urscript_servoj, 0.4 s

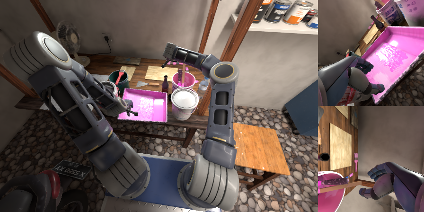R joints 15 74 72 70 59 -60 -146, 926 -7 310, 30 -48 -82, 90 42 8, 39, tips 12 13 104, 18 65 105, 3 65 105, -10 66 102. L joints 53 43 31 143 5 -35 -38, 566 248 176, 0 3 -100, -100 -4 0, 50, tips 13 -8 104, 17 -70 105, 4 -70 106, -10 -71 103. Torso joints 641. Camera 135 10 862, 58 7 -81, 13 -99 0
servoj([0.2634, 1.2925, 1.2606, 1.2136, 1.0334, -1.0404, -2.5500]) # right
rq_move(131) # right
set_thumb([0.012, 0.013, 0.104]) # right
set_index([0.018, 0.065, 0.105]) # right
set_middle([0.003, 0.065, 0.105]) # right
set_ring([-0.010, 0.066, 0.102]) # right
servoj([0.9212, 0.7468, 0.5483, 2.4956, 0.0835, -0.6044, -0.6646]) # left
rq_move(97) # left
set_thumb([0.013, -0.008, 0.104]) # left
set_index([0.017, -0.070, 0.105]) # left
set_middle([0.004, -0.070, 0.106]) # left
set_ring([-0.010, -0.071, 0.103]) # left
set_torso([0.641])

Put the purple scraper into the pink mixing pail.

halt
